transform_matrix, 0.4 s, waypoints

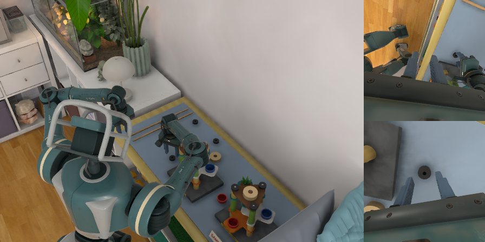R 526 37 57, 0 0 -100, -10 99 0, 46. L 365 173 266, 0 0 -100, 94 -34 0, 25. Base. Camera -539 -740 1480, 61 41 -68, 53 -85 -3
right matrix: -0.995 -0.104 0.001 0.526 -0.104 0.995 -0.001 0.037 -0.001 -0.002 -1.000 0.057; gripper: 0.046
left matrix: 0.336 0.942 -0.003 0.365 0.942 -0.336 -0.001 0.173 -0.002 -0.003 -1.000 0.266; gripper: 0.025
base: 0.000 0.000 0.000

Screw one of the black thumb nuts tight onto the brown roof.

right matrix: -1.000 0.026 0.002 0.525 0.026 1.000 -0.001 0.037 -0.002 -0.001 -1.000 0.031
